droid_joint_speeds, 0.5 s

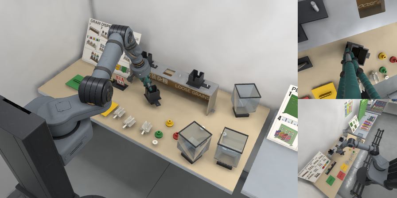R joints 33 -49 69 78 -40 30 11, 686 -18 93, 25 -17 -95, 40 -88 26, 9. Torso joints 861. Base. Camera -354 -652 1164, 62 38 -69, 52 -85 -1

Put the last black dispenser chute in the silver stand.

[0.00, 0.00, -0.57, 0.15, 0.20, 0.43, -0.49, 1.00, 0.002, 0.000, 0.000, 0.000]
